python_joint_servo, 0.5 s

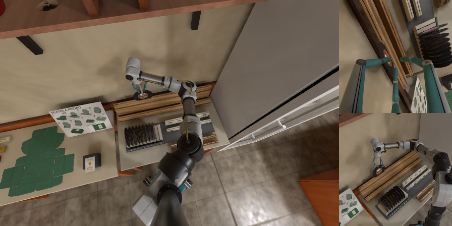R joints 66 53 -57 94 77 -103 -57, 598 -379 347, -1 1 -100, -3 100 1, 32, tips 0 -22 199, 19 11 200, -19 11 199. Torso joints 530. Base. Head -49 64. Camera 16 -57 1270, 28 -32 -90, -75 -66 0
arm.servo_j([1.145, 0.929, -1.001, 1.639, 1.335, -1.806, -0.988])
arm.gripper.move(0.032)
arm.move_thumb(0.000, -0.022, 0.199)
arm.move_index(0.019, 0.011, 0.200)
arm.move_middle(-0.019, 0.011, 0.199)
torso.move(0.530)
base.move(0.000, 0.000, 0.000)
head.move(-0.850, 1.121)

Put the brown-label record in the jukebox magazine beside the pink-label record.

arm.servo_j([1.177, 0.851, -1.016, 1.442, 1.277, -1.782, -0.998])
arm.move_index(0.019, 0.012, 0.199)
head.move(-0.848, 1.121)
